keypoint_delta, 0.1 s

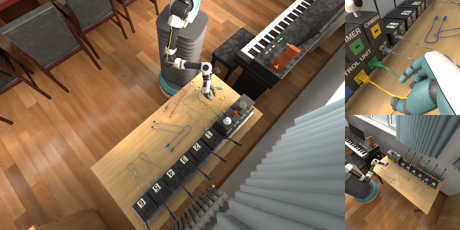R 299 1106 549, 57 71 -41, -58 0 -82, 17, tips 15 24 125, 15 69 125, 6 43 74, -10 41 66, -21 39 59. Base. Camera 1199, 0 94 35, 100 0 0

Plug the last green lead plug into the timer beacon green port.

R502502497502500505497500497t500500500i500500500m500500500r500500500l501500499 B492504509
